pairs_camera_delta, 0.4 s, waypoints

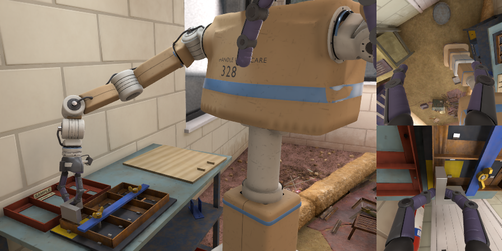R -382 246 914, -4 100 0, 88 3 -47, 11, tips 0 -13 145, 0 15 146. L 115 -72 288, 1 97 25, -64 -18 75, 126, tips 0 75 146, 0 -74 147. Base. Camera 1391, -1 -97 -25

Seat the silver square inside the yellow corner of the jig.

R: position x=-3 y=+20 z=+5 rotation rx=-1.2 ry=+0.3 rz=-0.7 grip=-11 thumb thumb_x=+0 thumb_y=+28 thumb_z=-15 index index_x=+0 index_y=-44 index_z=-32 | L: position x=+0 y=+0 z=+0 | base forward=+0 left=+0 turn_left=+0.0
